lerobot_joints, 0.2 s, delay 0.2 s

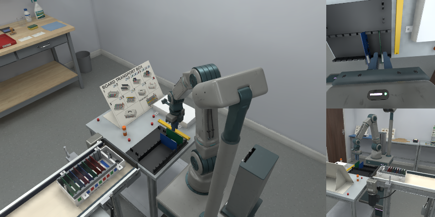R joints 25 8 -1 135 1 37 -28, 356 -145 117, 0 0 -100, 1 -100 0, 15. Torso joints 562. Base. Camera -246 622 1090, 51 -57 -65, -75 -67 -1
{"j1.pos": 25.1, "j2.pos": 7.6, "j3.pos": -1.2, "j4.pos": 135.4, "j5.pos": 0.6, "j6.pos": 36.8, "j7.pos": -27.6, "grip.pos": 13, "t1.pos": 561.7, "forward.pos": 0.0, "left.pos": 0.0, "turn_left.pos": 0.0}

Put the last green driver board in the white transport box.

{"j1.pos": 24.6, "j2.pos": 11.7, "j3.pos": -1.3, "j4.pos": 136.7, "j5.pos": 0.0, "j6.pos": 31.5, "j7.pos": -26.7, "grip.pos": 13, "t1.pos": 561.7, "forward.pos": 0.2, "left.pos": 0.0, "turn_left.pos": 0.0}
